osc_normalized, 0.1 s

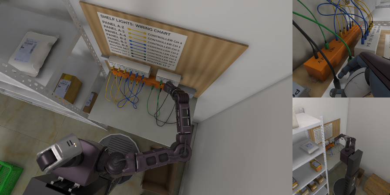R 593 -295 1068, 70 -15 -70, 5 99 -17, 14, tips 13 21 104, 13 57 105, 6 37 58, -9 35 51, -18 33 46. Base. Camera 169 -266 1977, 31 10 -94, 33 -95 1

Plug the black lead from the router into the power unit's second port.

[-0.029, 0.000, 0.035, 0.001, 0.001, -0.014, 0.68, 0.000, 0.000, 0.000, 0.000, 0.000, 0.000, 0.000, 0.000, 0.000, 0.000, 0.001, 0.006, 0.000, 0.000, 0.000, 0.000, 0.000, 0.000]
